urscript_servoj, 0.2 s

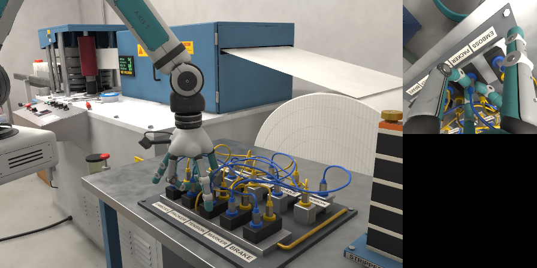R joints 54 23 122 0 34 -36, 319 -354 865, 1 -1 -100, 95 -31 1, 11, tips 0 -11 129, 100 -32 140, 10 12 132, -10 10 133, -89 -29 145. Torso joints 654. Base. Camera -289 -756 1189, 82 50 -26, 51 -86 -3
servoj([0.9403, 0.4099, 2.1350, 0.0020, 0.5883, -0.6299])
rq_move(238)
set_thumb([0.000, -0.011, 0.129])
set_index([0.100, -0.032, 0.140])
set_middle([0.010, 0.012, 0.132])
set_ring([-0.010, 0.010, 0.133])
set_little([-0.089, -0.029, 0.145])
set_torso([0.654])
set_base([0.000, 0.000, 0.0000])

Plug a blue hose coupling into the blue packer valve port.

servoj([0.9413, 0.4208, 2.1373, -0.0005, 0.5818, -0.6282])
rq_move(255)
set_thumb([0.000, 0.002, 0.119])
set_middle([-0.001, 0.000, 0.120])
set_ring([0.002, -0.002, 0.120])
set_base([0.000, 0.000, 0.0005])
